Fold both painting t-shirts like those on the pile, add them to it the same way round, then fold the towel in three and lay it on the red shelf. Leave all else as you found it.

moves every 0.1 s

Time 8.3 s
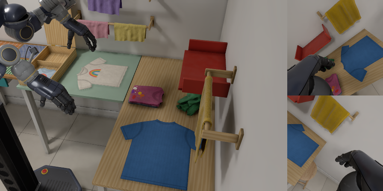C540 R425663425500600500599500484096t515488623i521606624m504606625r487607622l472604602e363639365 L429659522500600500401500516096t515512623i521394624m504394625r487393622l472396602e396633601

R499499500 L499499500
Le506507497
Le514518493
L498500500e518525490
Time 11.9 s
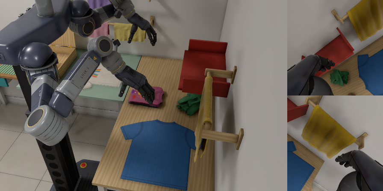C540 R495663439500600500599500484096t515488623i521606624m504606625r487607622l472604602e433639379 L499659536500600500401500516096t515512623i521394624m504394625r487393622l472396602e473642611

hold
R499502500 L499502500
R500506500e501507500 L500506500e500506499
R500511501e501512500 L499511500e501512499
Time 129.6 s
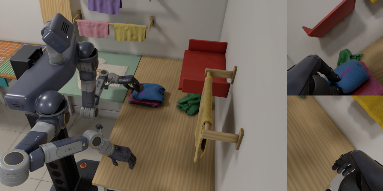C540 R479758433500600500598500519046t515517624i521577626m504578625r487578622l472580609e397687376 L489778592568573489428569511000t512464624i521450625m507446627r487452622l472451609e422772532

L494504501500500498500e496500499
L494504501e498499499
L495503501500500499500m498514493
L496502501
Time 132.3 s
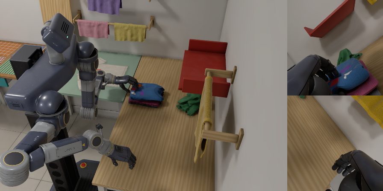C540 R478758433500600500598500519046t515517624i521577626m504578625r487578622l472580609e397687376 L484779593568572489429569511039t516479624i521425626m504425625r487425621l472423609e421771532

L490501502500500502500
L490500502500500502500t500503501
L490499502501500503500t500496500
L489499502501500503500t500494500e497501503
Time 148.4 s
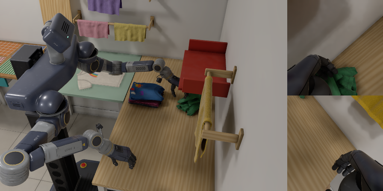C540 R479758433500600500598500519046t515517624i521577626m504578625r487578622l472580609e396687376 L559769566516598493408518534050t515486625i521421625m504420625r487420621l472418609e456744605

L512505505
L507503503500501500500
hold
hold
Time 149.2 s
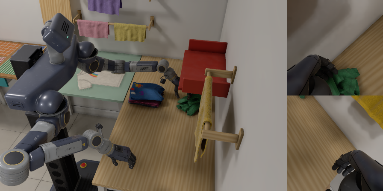C540 R478758433500600500598500519046t515517624i521577626m504578625r487578622l472580609e396686376 L563771565515599494408516535045t515482624i521422626m504421625r487422621l472420609e461741604

L507503485501497501500t500490498i500506499m500503499
L508505484501497501500t500504500i500500499m500501500
L509507483501496502500i500499500m500501500
L509509484501496502500t500506501
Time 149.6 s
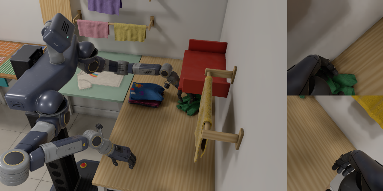C540 R478758433500600500598500519046t515517624i521577626m504578625r487578622l472580609e396687376 L567774557513599496405513530041t515480624i521425625m504423625r487423621l472421609e467741600

L510511486501496502500
L510512489501496502500
L510512492501496503500
L509514494501497504500
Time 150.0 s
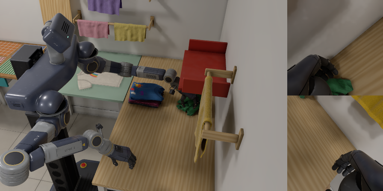C540 R479758433500600500598500519046t515517624i521577626m504578625r487578622l472580609e396687376 L572779552509600498403509524044t515483624i521423625m504423625r487423621l472421609e473740595

L507515495501498504500
L506515497501499503500
L505515498501499503500
L504514498500499503500
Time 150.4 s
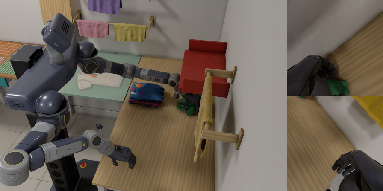C540 R479758433500600500598500519046t515517624i521577626m504578625r487578622l472580609e396687376 L575787551503600500402502522044t515483624i521423625m504423625r487423621l472421609e477739590

L503511499500499502500
L501506500
Le503497500
hold
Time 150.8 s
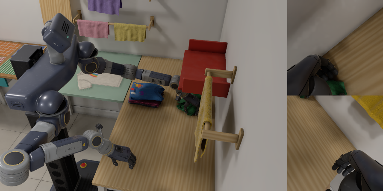C540 R479758433500600500598500519046t515517624i521577626m504578625r487578622l472580609e396687376 L576790550500600500402500521044t515483624i521423625m504423625r487423621l472421609e479739588

L499499501500500500500
hold
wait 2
L499500500
L499501500
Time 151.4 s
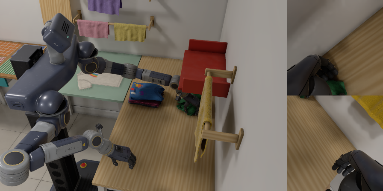C540 R479758433500600500598500519046t515517624i521577626m504578625r487578622l472580609e396686376 L576790550500600500402500521044t515483624i521423625m504423625r487423621l472421609e479738588

L499502500
L499502500
L499502500
L499502500
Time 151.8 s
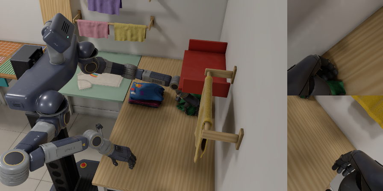C540 R479758433500600500598500519046t515517624i521577626m504578625r487578622l472580609e396687376 L576791550500600500402500521044t515483624i521423625m504423625r487423621l472421609e479739588

hold
L499501500
hold
L499501500
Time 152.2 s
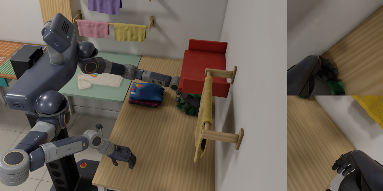C540 R478758433500600500598500519046t515517624i521577626m504578625r487578622l472580609e396687376 L576792550500600500402500521044t515483624i521423625m504423625r487423621l472421609e479739588

hold
hold
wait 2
L499500501
L499501502
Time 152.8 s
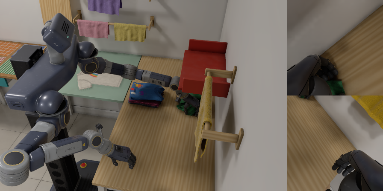C540 R478758433500600500598500519046t515517624i521577626m504578625r487578622l472580609e396687376 L576792550500600500402500521044t515483624i521423625m504423625r487423621l472421609e479739588

L499501503
L499501504
L499502503
hold
Lt498500500
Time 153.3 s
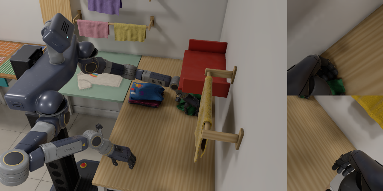C540 R478758433500600500598500519046t515517624i521577626m504578625r487578622l472580609e396687376 L576792551500600500402500521044t516482624i521423625m504423625r487423621l472421609e478739588

Lt498501500
L499503501
Lt497501500
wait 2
Lt498495500i500505500m500505500r500505500l500506500
Lt499495500
L498502502m500505500r500505500l500506500
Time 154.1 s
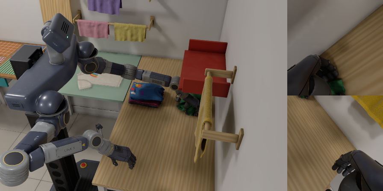C540 R478758433500600500598500519046t515517624i521577626m504578625r487578622l472580609e396687376 L576792551500600500402500521039t516481625i521428625m504428625r487427621l472426609e479739588

Lt499495500i500505500m500505500r500505500l500506500
Lt499495500i500505500m500505500r500505500l500505500
Li500505500m500505500r500505500l500505500
Lt499494500i500505500m500505500r500505500l500505500
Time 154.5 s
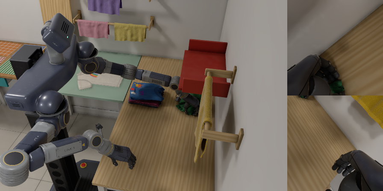C540 R478758433500600500598500519046t515517624i521577626m504578625r487578622l472580609e396687376 L576792552500600500402500521031t516479625i521433625m504434625r487433621l472432609e478739588

Lt499494499i500505500m500505500r500505500l500505500
Lt499493499i500505500m500505500r500505500l500505500
Lt499493499i500505500m500505500r500505500l500505500
Li500505500m500505500r500505500l500505500
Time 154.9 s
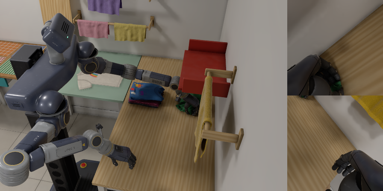C540 R479758433500600500598500519046t515517624i521577626m504578625r487578622l472580609e396687376 L576792552501600500402501521019t515473624i521438626m504440625r487439622l472439609e478739588

Lt500495500i500505500m500505500r500505500l500505500
Lt500496500i500506500m500505500r500505500l500505500
Lt500496500i500507499m500505500r500505500l500505500
L498503500t500495500i500507499m500505500r500506500l500505500
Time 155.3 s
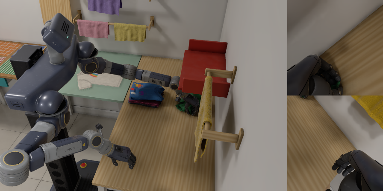C540 R478758433500600500598500519046t515517624i521577626m504578625r487578622l472580609e396687376 L576792552501600500402501521009t515469624i521444626m504446626r487445622l472445609e478739588

Lt500495500i500507499m500505500r500506500l501505500
Lt500495500i500505500m500505500r500506500l501505500
Lt500494500i500505500m500505500r500505500l500504500
Lt500493499i500506498
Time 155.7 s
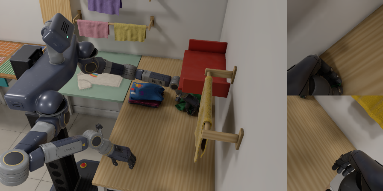C540 R478758433500600500598500519046t515517624i521577626m504578625r487578622l472580609e396687376 L576792552501600500402501521002t515467625i521450626m504451626r487452622l472450609e478739588

Lt500491499m500503499
Lt500494499i500501500
Lt501482494i499507497m500505497
L499503501t503470488i498515494m501509495
Lt505462482i497519491m501512494
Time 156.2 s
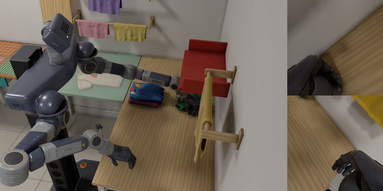C540 R478758433500600500598500519046t515517624i521577626m504578625r487578622l472580609e396687376 L576792552500600500402500521000t515465625i521450625m504451626r487452622l472451609e478739588

hold
Lt505462482
L497503500
hold
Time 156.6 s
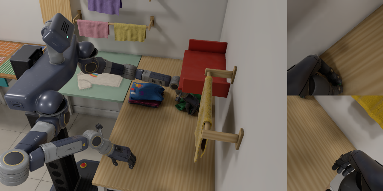C540 R478758433500600500598500519046t515517624i521577626m504578625r487578622l472580609e396687376 L576792552501600500402501521000t516465625i522451625m508451626r487453622l472451609e478739588

L497502499
hold
L497503500
hold
L497503500
L496503500
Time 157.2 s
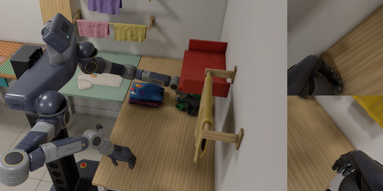C540 R478758433500600500598500519046t515517624i521577626m504578625r487578622l472580609e396687376 L576792552501600500402501521000t516465625i522451625m508451627r487453622l472451609e478740588

hold
hold
L497503501
L496503501
hold
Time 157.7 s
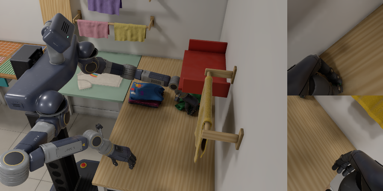C540 R478758433500600500598500519046t515517624i521577626m504578625r487578622l472580609e396687376 L575792552501600500402501521000t516465625i522451625m508451627r487453622l472451609e477740589

hold
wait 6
L496497495500500499500
L494492489499501498500
L495487485498502497500
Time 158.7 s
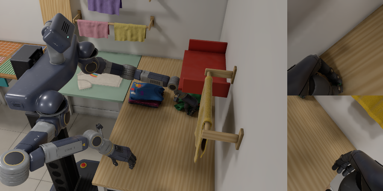C540 R479758433500600500598500519046t515517624i521577626m504578625r487578622l472580609e396687376 L574791549502600500402502522000t516465625i522451625m508451627r487453622l472451609e476741589

L495487485499501496500i497519491
L494488484499501496500
L493489483499502496500
L492491482499502496500
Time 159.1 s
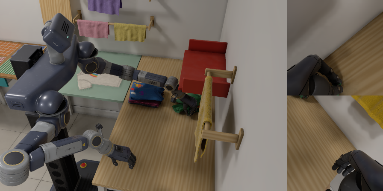C540 R478758433500600500598500519046t515517624i521577626m504578625r487578622l472580609e396686376 L572786542508600498403509524000t516465625i521451625m508451627r487453622l472451609e475742590

L491493479499501496500
L490494477499501496500e498504497
L489494475498501496500e498505497
L487494473498501496500e497508495
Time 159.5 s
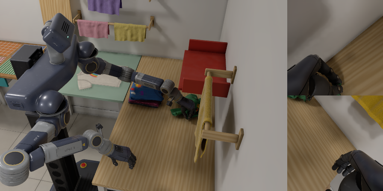C540 R478758433500600500598500519046t515517624i521577626m504578625r487578622l472580609e396687376 L568783532515599496405515526000t516465625i521451625m508451627r487453622l472451609e473745589

L485495471499502495500e496509493
L484494471499502495500
L483494471498501495500
L482493471498501495500
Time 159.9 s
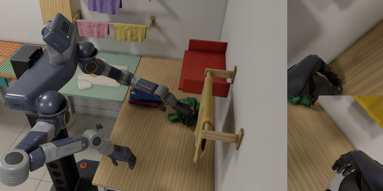C540 R478758433500600500598500519046t515517624i521577626m504578625r487578622l472580609e396686376 L562780519522597493407523527000t516465625i521451625m508451627r487453622l472451609e471750585

L481491472499502495500
L479489473499502496500
L476487473499501497500e499505492
L474485474499501497500e501504492
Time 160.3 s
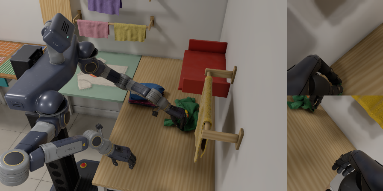C540 R478758433500600500598500519046t515517624i521577626m504578625r487578622l472580609e396686376 L553776507528596491409529529000t516465625i521451625m508451627r487453622l472451609e469753581

L473483475499501497500e501504491
L473482478499501497500
L473481480499501497500
L474481483499501498500
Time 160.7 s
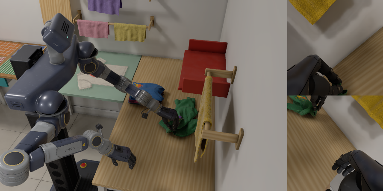C540 R478758433500600500598500519046t515517624i521577626m504578625r487578622l472580609e396686376 L541768496532594489411534530000t516465625i521451625m508451627r487453622l472451609e469756577

L475480487499501498500
L477481491499501498500
L479481494500501498500e505498497
L481480496500500498500e507496497
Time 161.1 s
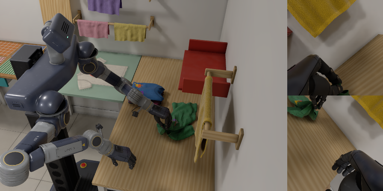C540 R478758433500600500598500519046t515517624i521577626m504578625r487578622l472580609e396687376 L531759491535593487412537530000t516465625i521451625m508451627r487453622l472451609e470756575

L482480497e507496496
L482481497499500499500e507496495
L483481498
L485481499500500499500
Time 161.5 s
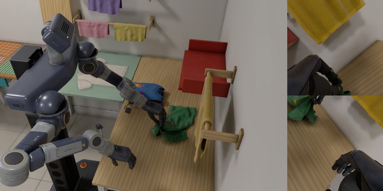C540 R478758433500600500598500519046t515517624i521577626m504578625r487578622l472580609e396687376 L523751490537592487413539530000t516465625i521451625m508451627r487453622l472451609e473754572

L486481499
L486482500500500499500
L487483501
L488484502499500499500
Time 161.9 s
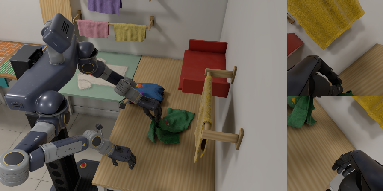C540 R478758433500600500598500519046t515517624i521577626m504578625r487578622l472580609e396687376 L518743490538592487413540530000t516465625i521451625m508451627r487453622l472451609e477752569

L489485502
L493490501500500499500
hold
hold
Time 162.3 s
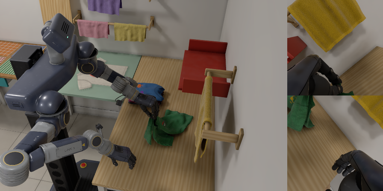C540 R478758433500600500598500519046t515517624i521577626m504578625r487578622l472580609e396687376 L515739490539591486414541530000t516465625i521451625m508451627r487453622l472451609e478750568

hold
hold
hold
L499500502
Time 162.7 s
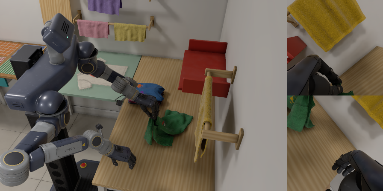C540 R478758433500600500598500519046t515517624i521577626m504578625r487578622l472580609e396687376 L515739490539591486414541530000t516465625i521451625m508451627r487453622l472451609e478750568

hold
hold
hold
hold
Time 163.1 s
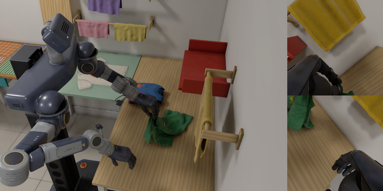C540 R478758433500600500598500519046t515517624i521577626m504578625r487578622l472580609e396687376 L515739490539591486414541530000t516465625i521451625m508451627r487453622l472451609e478750568

hold
hold
hold
hold
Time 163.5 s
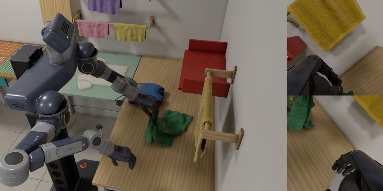C540 R478758433500600500598500519046t515517624i521577626m504578625r487578622l472580609e396687376 L515739490539591486414541530000t516465625i521451625m508451627r487453622l472451609e478750568

hold
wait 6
R505501501500496500500t500501500i500498500m500498500r500495500l500495500 L497500502500501500500
R511502501500493500500t500509499i500495499 L496501502501503501500
R514503502500492500500t500504501i500496500m500497500r500497500 L495501502501503502500
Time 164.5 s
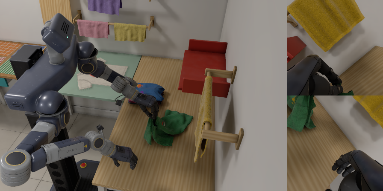C540 R481759433500600500597500524042t515519624i521575625m504576625r487574622l472576609e399686376 L514740490538591486414540532000t516465625i521451625m508451627r487453622l472451609e478751568

R515504502500491500500t500508499i500496499m500498499r500499500 L495501502501503501500
R515504503500490500500t501518496i500490498m500494498 L494502502501503501500e499499506
R516504505500489500500t500502500i500498500m500499500 L494502503500503502500
R517505506500488500500t501506499i500496500m500497500 L493502503501504502500
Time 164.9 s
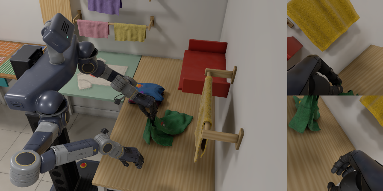C540 R488761434499600500592501539022t516533622i521567624m504572624r487573622l472575609e407686375 L512741491535593485415538536000t516465625i521451625m508451627r487453622l472451609e477751570

R519506508500487499500t499489502i500505501m500501501 L492502503501504502500
R520507509500486499500e525509500 L492503503501505503500
R520507510499485500500 L491503503501505503500
R519507513499485500500 L491504504501505503500
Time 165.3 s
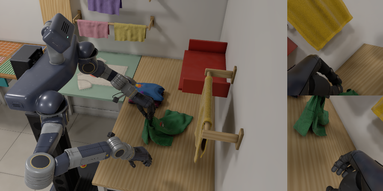C540 R497765437500600500582501558034t515523624i521572625m504572625r487573622l472575609e418690376 L509742492530594485416534543000t516465625i521451625m508451627r487453622l472451609e476752572

R519508514500484500500 L490505504501505503500
R519509515500483500500 L489505504502506503500
R518509517500483499500 L489504504502506503500
R516509520500483499500 L489505504502506502500
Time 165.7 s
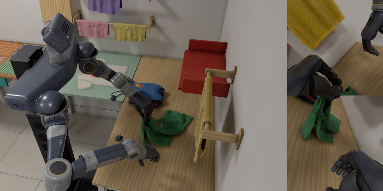C540 R506769444500600500565500576035t515522624i521572625m504573625r487573622l472575609e430701378 L504745493524596485419529551000t516465625i521451625m508451627r487453622l472451609e473753575

R515509521500484500500e530515512 L489505504502506502500
R515508523500485500500 L489506504502506503500
R515508524500485499500 L490506505502506503500
R513509525500486499500 L490505504501505502500
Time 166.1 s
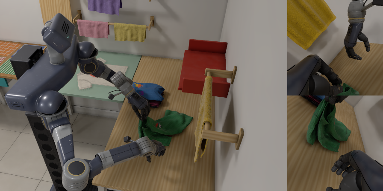C540 R513773454500600500544500590035t515522624i521572625m504573625r487573622l472575609e444708384 L500747495519597486423524559000t516465625i521451625m508451627r487453622l472451609e470755577

R511508525500487500500 L490505504501505502500
R510507524500488500500e525509519 L490505504502505502500
R509507523500489499500e523507519 L492504504502504502500
R507506522500491499500e520506518 L492504503501504502500
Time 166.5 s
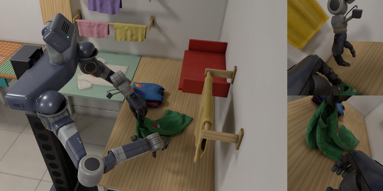C540 R518777464500600500526500596035t515522624i521572625m504573625r487573622l472575609e455712392 L496750496516598487427520565000t516465625i521450625m508451627r487453622l472451609e467756579

R506505520500491500500e518506518 L492504503501504502500e496500506
R506505519500491500500e517506518 L493504502501503501500
R505505518500493500500 L494503502501503501500
R502503511500496499500
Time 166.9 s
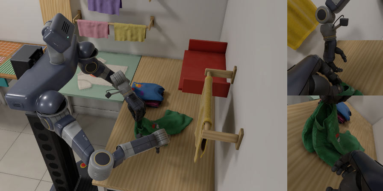C540 R521779473499600500514500599035t515522624i521572625m504573625r487573622l472575609e462715399 L493752497513598488430518569000t516465625i521450625m508451627r487453622l472451609e465756581

L498500501
hold
R499499500500500500500
hold
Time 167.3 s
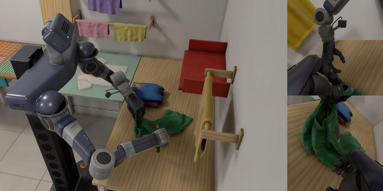C540 R522780474500600500513500599035t515522624i521572625m504573625r487573622l472575609e462715400 L493752498512598488430517569000t516465625i521450625m508451627r487453622l472451609e465757582

hold
R497499505
R494500510500499500500
R493501513500498500500
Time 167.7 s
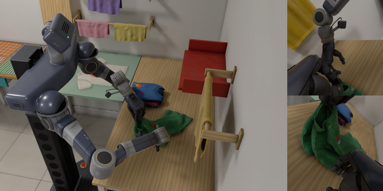C540 R521780476500600500512500599035t515522624i521572625m504573625r487573622l472575609e463715401 L493752498512598488430517569000t516465625i521450625m508451627r487453622l472451609e465757582

R493502514500498500500
R492503516501498500500
R491505517501498500500
R491506517501497500500e505501507
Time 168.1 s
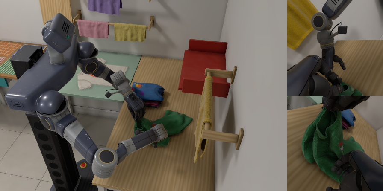C540 R518781483500600501509499600035t515522624i521572625m504573625r487573622l472575609e465717403 L493752498512598488430517569000t516465625i521450625m508451627r487453622l472451609e465757582

R491507516e506502508
R492508515500498500500
R493510513501498500500
R494511510
